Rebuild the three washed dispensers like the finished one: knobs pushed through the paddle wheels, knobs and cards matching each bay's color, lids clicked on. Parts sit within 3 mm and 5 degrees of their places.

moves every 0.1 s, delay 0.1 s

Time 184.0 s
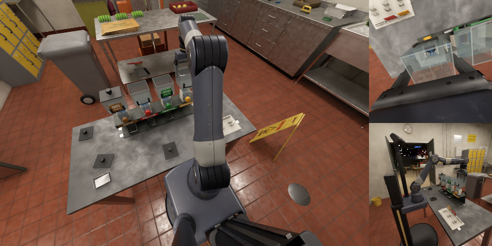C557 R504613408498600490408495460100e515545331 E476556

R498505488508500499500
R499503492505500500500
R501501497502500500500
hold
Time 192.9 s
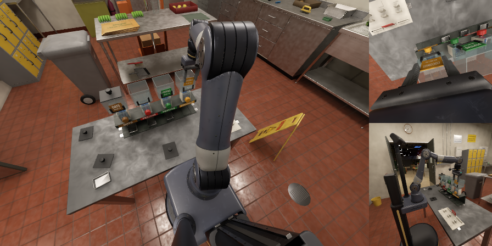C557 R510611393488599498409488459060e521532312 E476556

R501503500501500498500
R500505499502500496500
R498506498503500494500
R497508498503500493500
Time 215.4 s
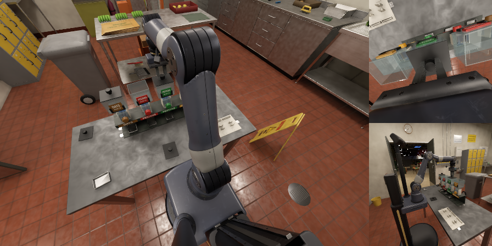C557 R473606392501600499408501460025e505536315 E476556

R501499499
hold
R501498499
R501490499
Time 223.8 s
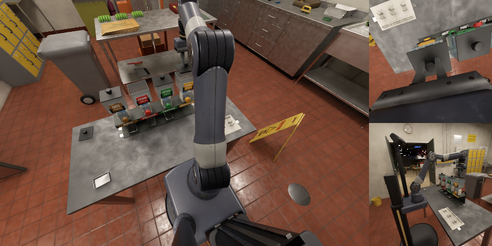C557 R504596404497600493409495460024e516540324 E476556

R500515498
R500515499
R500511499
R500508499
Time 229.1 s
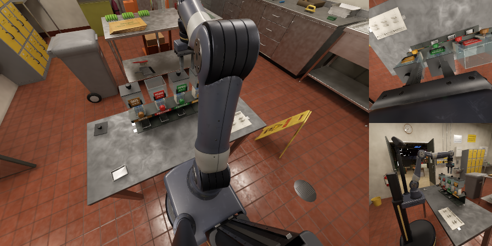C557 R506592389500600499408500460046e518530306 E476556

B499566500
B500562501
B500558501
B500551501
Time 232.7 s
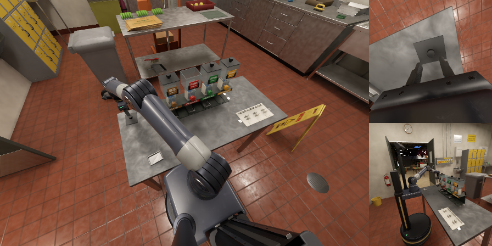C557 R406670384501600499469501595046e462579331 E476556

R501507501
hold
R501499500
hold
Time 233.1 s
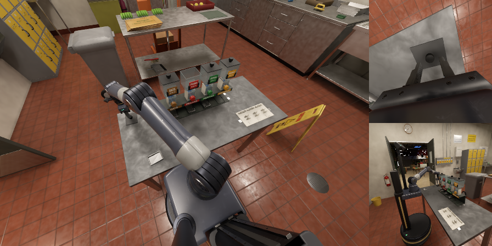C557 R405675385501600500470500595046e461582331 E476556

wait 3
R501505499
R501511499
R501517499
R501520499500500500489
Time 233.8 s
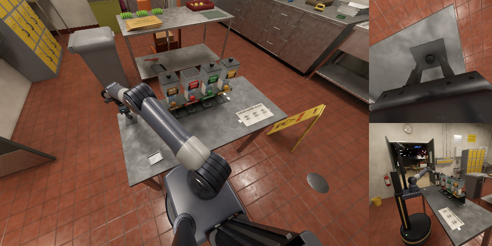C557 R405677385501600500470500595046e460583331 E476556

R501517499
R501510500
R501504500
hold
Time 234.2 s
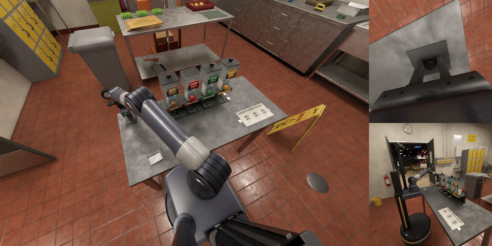C557 R405684385501600500470500595035e459588332 E476556

hold
R501499500500500500482
hold
hold
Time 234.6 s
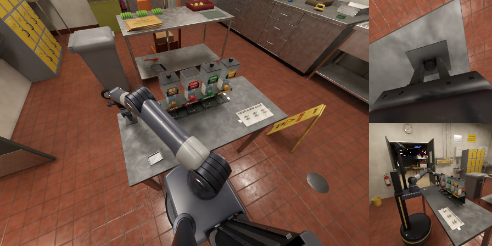C557 R405685385501600500470500595028e459588333 E476556

hold
hold
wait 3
R502489499
R503476501
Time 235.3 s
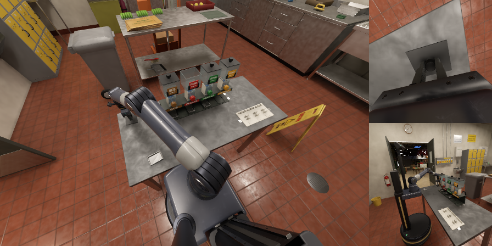C557 R405685385501600500470500595024e459588333 E476556

R509459505
R516448509499498500500
R520441512500493501500
R523440513500488501500
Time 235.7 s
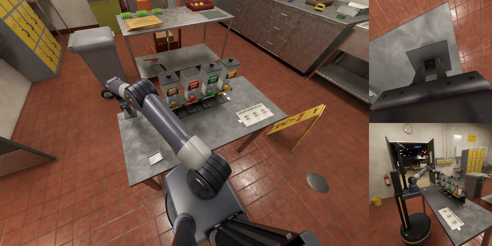C557 R409666388500600500468500595024e463579332 E476556

R525442513500484500500
R525441514500481500500
R527441513500479501500
R529441512500477501500
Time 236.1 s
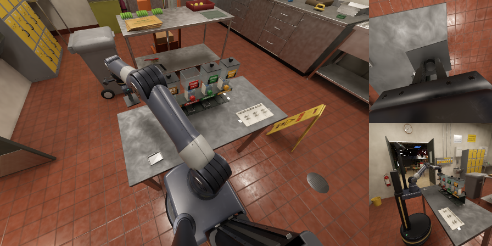C557 R419641393499600500445500584024e472566331 E476556

R531443512500476501500
R532446511500475501500
R536446511500473501500
R540447510499472501500
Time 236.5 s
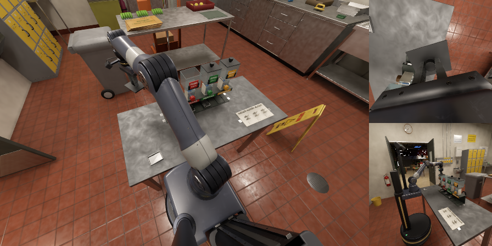C557 R432617398497600499419498558024e481556330 E476556

R544452508499471500500
R549457507499471500500
R554463506499471501500
R558469506499471501500
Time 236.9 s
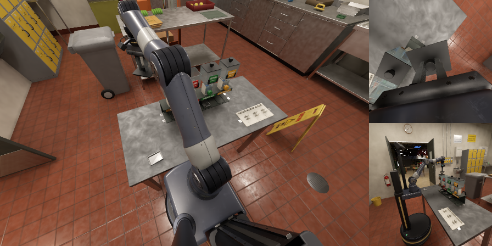C557 R451597402497600497402497520024e491551330 E476556

R562477505499472500500
R563485504499475500500
R565491505500477500500
R565495506500479500500
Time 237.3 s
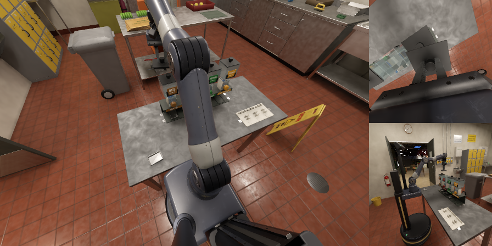C557 R477589404497600494402496480024e503545328 E476556

R564499507499484500500
R561504508499489500500
R552509507
R539514505
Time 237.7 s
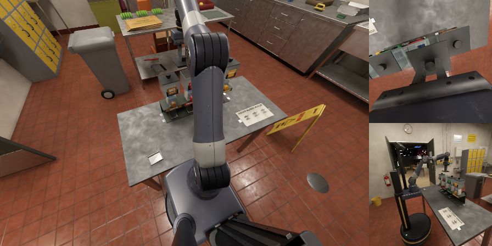C557 R506590407497600492409494460024e516542328 E476556

R522516503
R507514501
R500508499
hold
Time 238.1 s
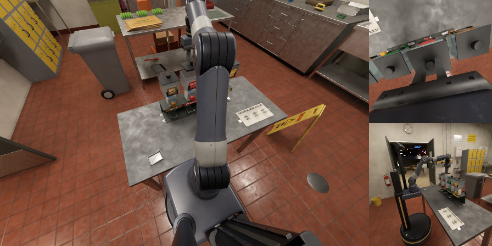C557 R512596408498600492408495460024e519542328 E476556

hold
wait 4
R499499497501500500500
R499501496
R499507497501500499500
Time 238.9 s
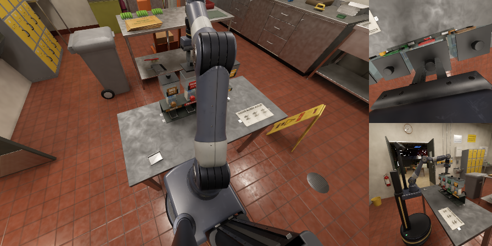C557 R512597407498600493408495460024e519541327 E476556

R500515498
R500515499
R501511499
R501507499
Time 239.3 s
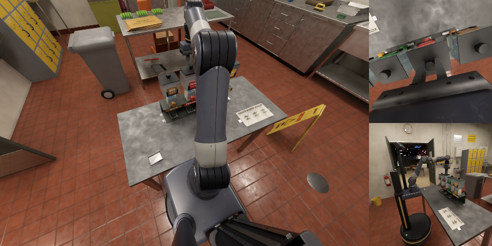C557 R511601407499600493408496460024e518541326 E476556

R501504500
R502502502
R503501504
R502502502502500500500
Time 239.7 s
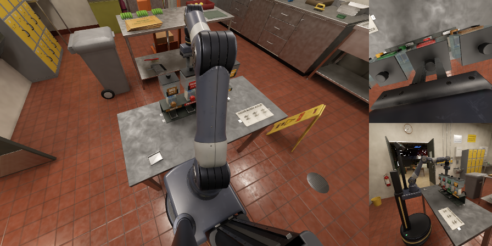C557 R512604407499600493408496460024e518541327 E476556

R501503499504500500500
R500503497504500499500
R500502498503500499500
R499501499502500500500
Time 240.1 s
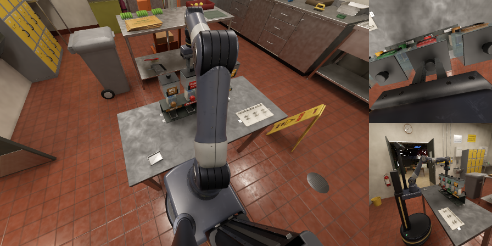C557 R512606408500600497408499460024e518540325 E476556

hold
hold
R501499499
hold
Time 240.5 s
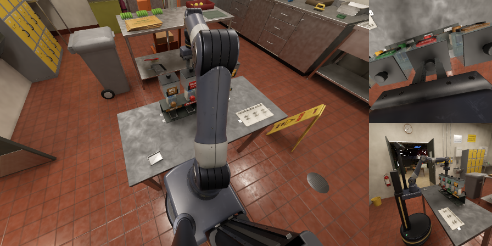C557 R512606408500600499408499460024e518539324 E476556

hold
R501504499
R501508499
R501511498
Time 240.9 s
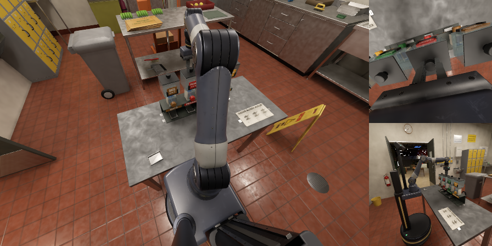C557 R512606408500600499408499460025e518539324 E476556

R501514499
R501514499
hold
hold
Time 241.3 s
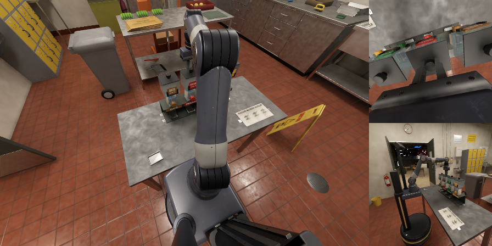C557 R512607408499600500408500460025e518539324 E476556

hold
hold
hold
hold
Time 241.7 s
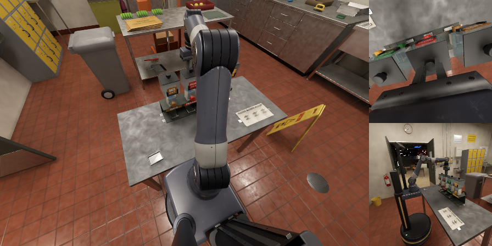C557 R511607408499600500408500460025e518539324 E476556

hold
hold
R502504499
R502497499
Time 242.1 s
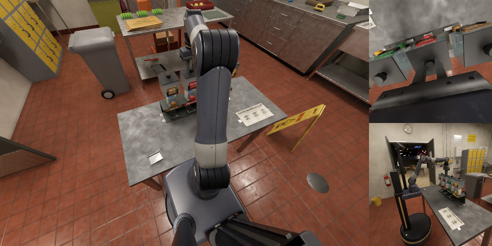C557 R511607408499600500408500460025e518539324 E476556

hold
R502498499500501499513
R501500499
R500499499500500500500
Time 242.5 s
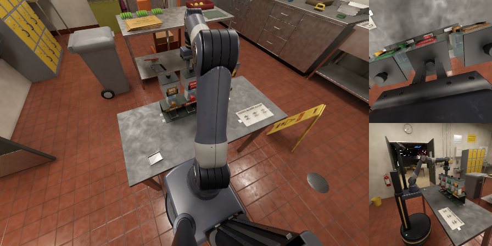C557 R512606407500600499408499460027e518539324 E476556

hold
R501498499
R501491499
R500482499
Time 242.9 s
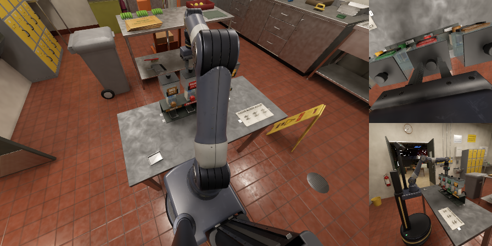C557 R512606407500600499408499460038e518539324 E476556

R496476495501502500500
R490475488502504501538
R479480475504508501500
R468488463506511502500
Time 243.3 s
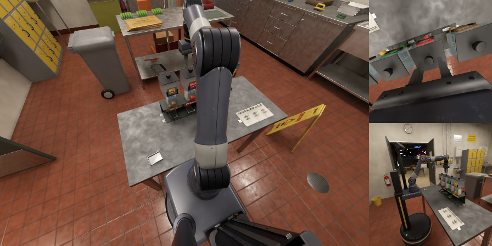C557 R510597405499600500407499463039e518537321 E476556

R463495456507514502500
R463501454507516502500
R465508454508517502500
R468515453509519501500
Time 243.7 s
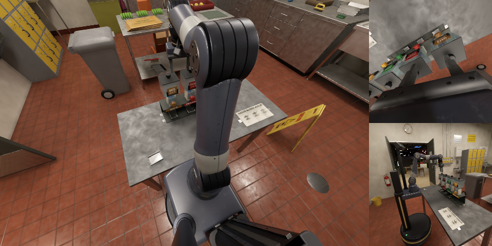C557 R494595389498599511402500482075e516528301 E476556

R472524454510520501500
R476530456510520500500
R480534458509520499500
R483536461509519499500
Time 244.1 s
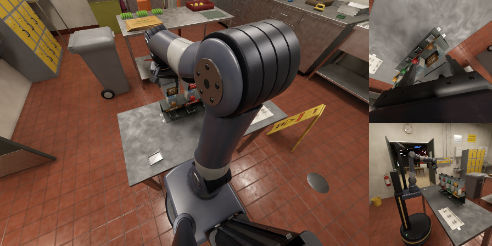C557 R480606367505596527401501515076e518524281 E476556

R485537463509518499500
R485537463508518498500
R485538463507518497500
R485539462507517497500
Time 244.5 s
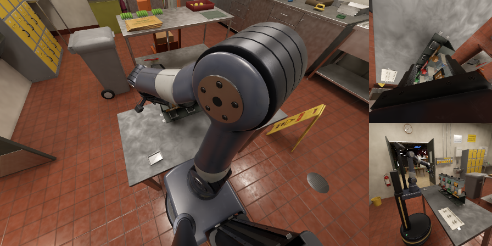C557 R474620353516592536407501537076e516524280 E476556

R485540461507517497500
R484540460506517496500
R484540461506516496500
R483541461505515496500
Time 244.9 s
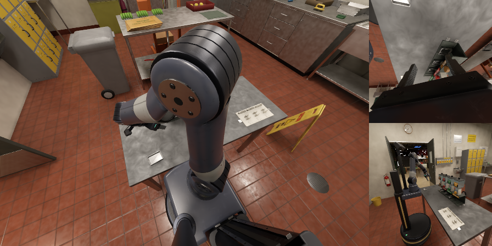C557 R466639334533585540421502562076e496529286 E476556

R483541460504514496500
R483541460504514496500
R483541462504513496500
R484540465503511497500
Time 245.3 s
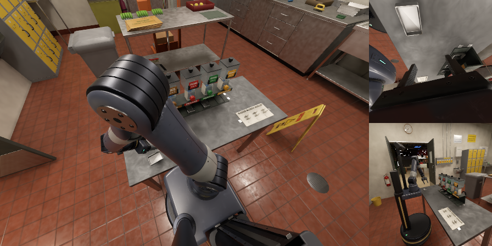C557 R459655319546580539434502575076e477537285 E476556

R488537472502509498500
R492532481501506498500
R497524491500503499500
R500515497
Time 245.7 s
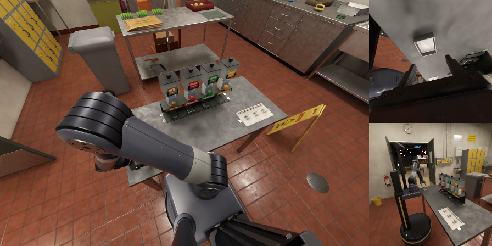C557 R453671308555576535445501583076e459551282 E476556

R501508500
hold
hold
hold
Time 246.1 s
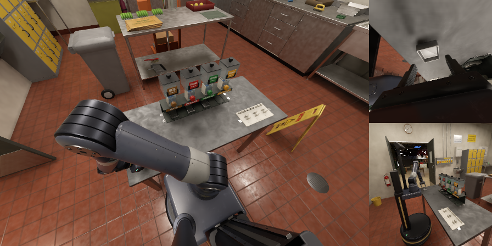C557 R453675307555576535445501584076e456554282 E476556

R501499500
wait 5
R501500501
hold
hold
hold
R500509500500503500500
R500519500500506500491
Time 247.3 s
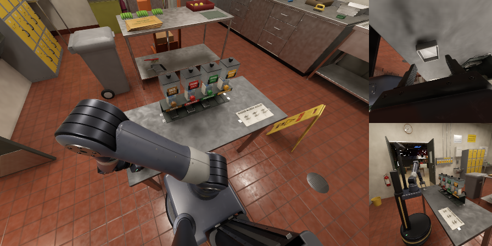C557 R453675307555576535445502584076e456554282 E476556

R500522500
R501519500
R501511500
hold
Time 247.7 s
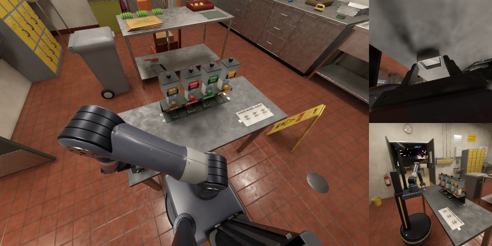C557 R453684307557576532450502586067e451560284 E476556

hold
R501499500500500501487
hold
R501500500500500500500
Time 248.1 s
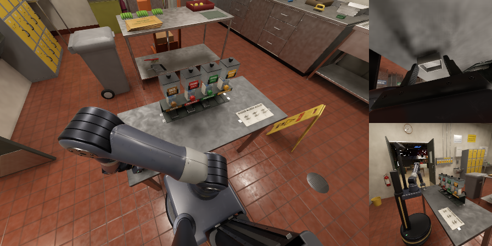C557 R453685307556576532450501586062e450561284 E476556

hold
hold
hold
R501491501
R503482502499500500500
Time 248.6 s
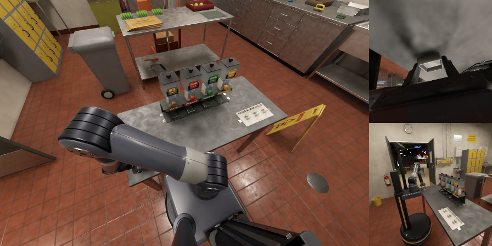C557 R453685307556576532450501586058e450561284 E476556

R514478505495501500500
R527478507489501498500
R542479508480501497500
R551479507473500498500
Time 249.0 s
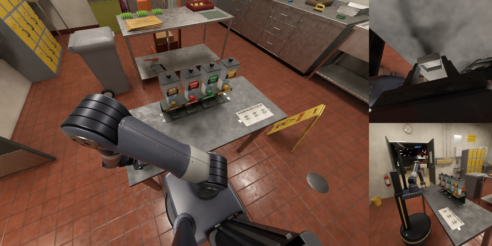C557 R458676309557578525450509586058e458553287 E476556

R552482504469498503500
R545486501469497509500
R536489501472496514500
R528491502475496519500
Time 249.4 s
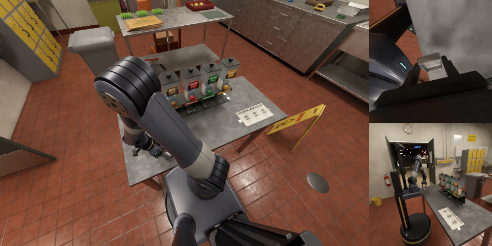C557 R479669310552585490447541574058e476541300 E476556

R521492506479495523500
R517492510484495525500
R514493515489494526500
R512494520494494527500
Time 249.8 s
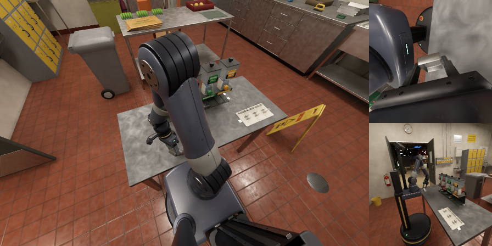C557 R488666312523591465429541557058e495535307 E476556

R512494527499494528500
R513495533505494527500
R516496541510494526500
R519497545514494523500
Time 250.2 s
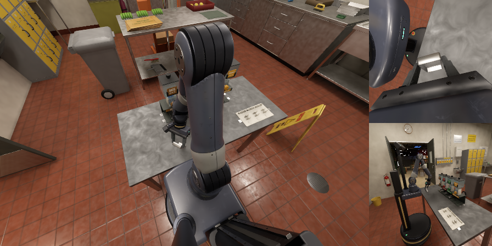C557 R494663325484592465413503550058e514532311 E476556

R525498550518493520500
R531499552520493517500
R536500553522493513500
R539501551523493509500
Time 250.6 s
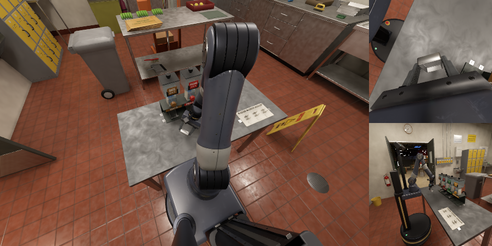C557 R504663344461591485413470539058e524534315 E476556

R543502550524493506500
R545503547523493503500
R547504544523493500500
R549505544523493499500
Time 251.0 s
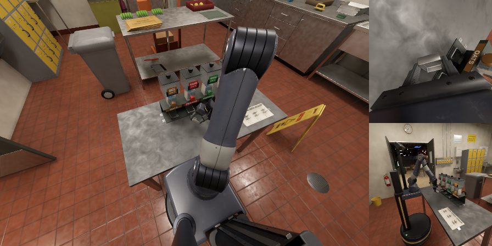C557 R524664367452587514414451514058e540539321 E476556

R550506541522493497500
R552507540521493495500
R552508537520493493500
R553510537520493491500
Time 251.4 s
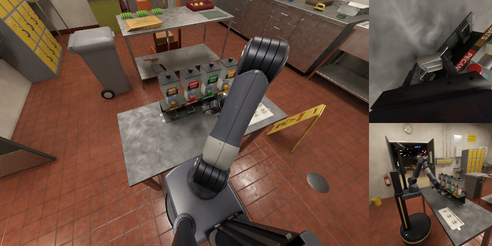C557 R544666382454582534412453493058e550545325 E476556

R552512536519494490500
R552513536518494489500
R550513536517494487500
R544513535515494487500
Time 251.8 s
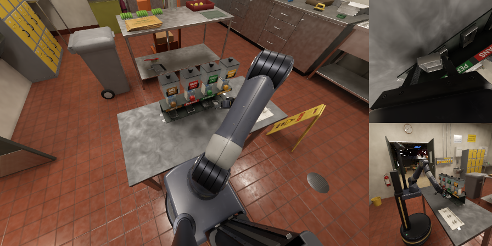C557 R567671398461576552408471473058e563556330 E476556

R530511532513494489500
R515508529510494491500
R500505527
R490504526502499498500
